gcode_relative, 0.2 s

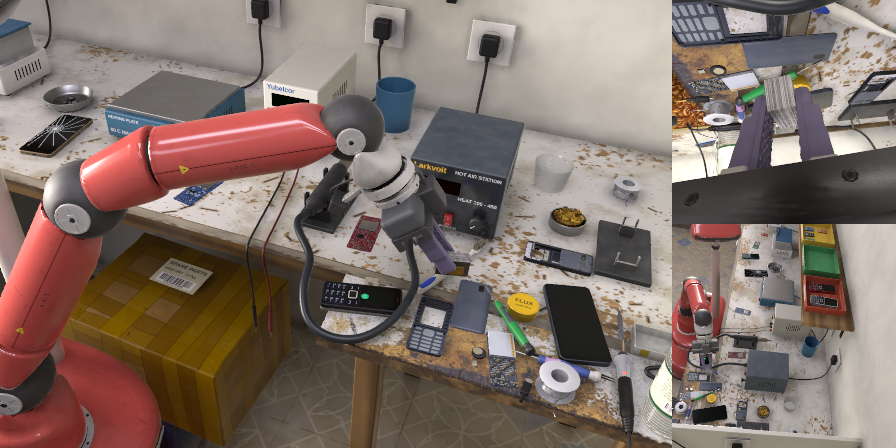R 656 229 92, 56 16 -81, -27 96 0, 19. Camera 738 -408 616, -28 75 -60, 93 36 3

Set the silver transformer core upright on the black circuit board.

G91 G1 X39.6 Y-26.1 Z-9.6 A0.5 B0.1 C-1.2 S0.0
